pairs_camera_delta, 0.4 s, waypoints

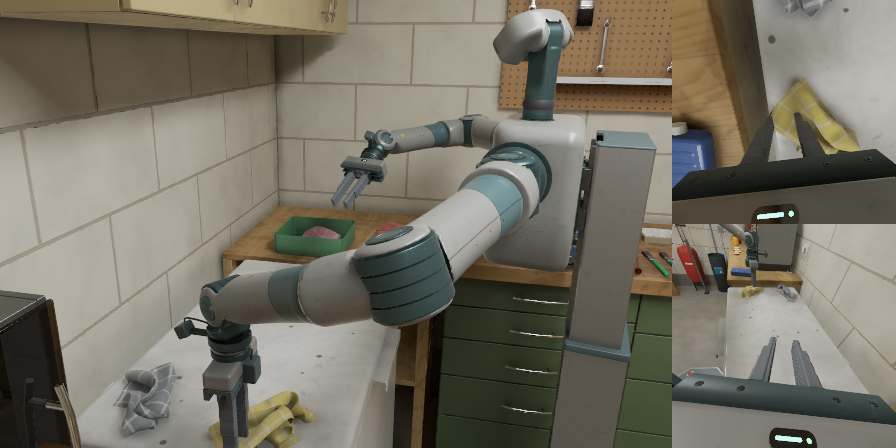R 15 -64 1558, -49 69 -53, -83 -18 53, 29. L -170 367 946, 0 95 30, 18 -30 94, 39. Base. Camera 665, 1 -95 -30

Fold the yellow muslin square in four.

R: position x=+0 y=+0 z=+0 | L: position x=+0 y=+14 z=+5 | base forward=+0 left=+0 turn_left=+0.0
